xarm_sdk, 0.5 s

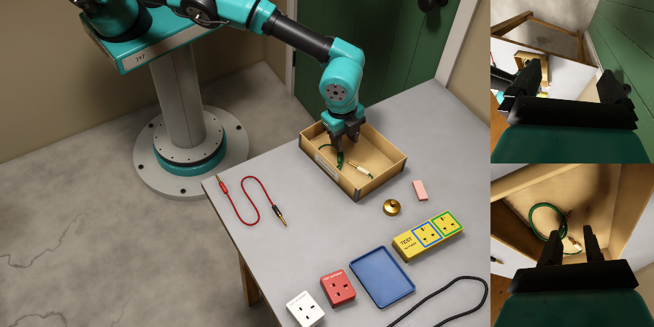R 835 78 53, 17 5 -98, 10 99 7, 36. L 580 259 331, 0 0 -100, 0 100 0, 94. Camera 1375 -548 1051, -51 31 -80, 58 82 -5
right.set_servo_cartesian([835.4, 77.9, 53.1, 176.1, 9.3, 173.8])
right.set_gripper_position(330)
left.set_servo_cartesian([580.1, 258.9, 330.8, -179.9, 0.2, -180.0])
left.set_gripper_position(850)

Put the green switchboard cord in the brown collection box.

right.set_servo_cartesian([788.0, 60.4, 145.8, 176.0, 9.4, 173.8])
right.set_gripper_position(655)
left.set_servo_cartesian([580.0, 259.1, 330.9, -179.9, 0.2, -180.0])
